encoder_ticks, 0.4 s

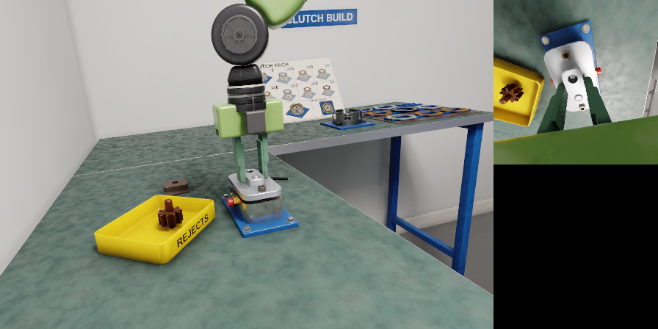R joints -1 44 89 0 47 70, 940 16 62, 0 0 -100, -93 -37 0, 30. Torso joints 595. Base. Camera 886 571 260, 11 -95 -29, -99 -9 -8
2036,2546,3060,2048,2587,2839,30,595,0,0,2048

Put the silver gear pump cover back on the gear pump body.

2036,2549,3063,2048,2581,2839,1,595,0,0,2048
